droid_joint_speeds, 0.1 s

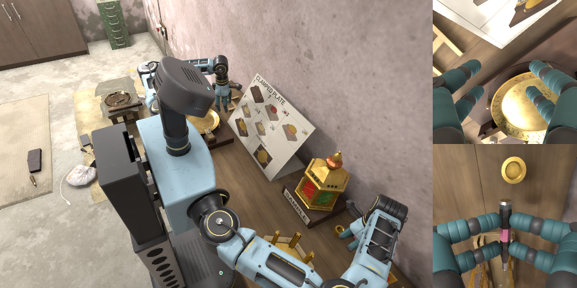R joints 95 66 -99 93 91 -84 30, 501 -360 88, 4 1 -100, 100 -5 4, 6, tips 18 -10 108, 19 12 108, -19 11 108, -19 -11 108. L joints 101 93 -96 117 -90 89 -105, 397 410 129, 10 -1 -99, -63 -77 -5, 55, tips 18 36 131, 19 -35 131, -19 -35 131, -19 35 131. Torso joints 633. Base. Camera -37 -449 896, 28 61 -74, 91 -41 0

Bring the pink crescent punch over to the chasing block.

[0.23, 0.32, 0.23, 0.73, 0.17, -0.33, 0.86, 1.00, 0.000, 0.000, 0.000, 0.000, 0.000, 0.000, 0.000, 0.000, 0.000, 0.000, 0.000, 0.000, -0.16, -0.25, 0.03, -0.80, -0.01, -0.42, 0.91, 0.50, 0.000, 0.000, 0.000, 0.000, 0.000, 0.000, 0.000, 0.000, 0.000, 0.000, 0.000, 0.000, 0.000, 0.000, 0.000, 0.00]
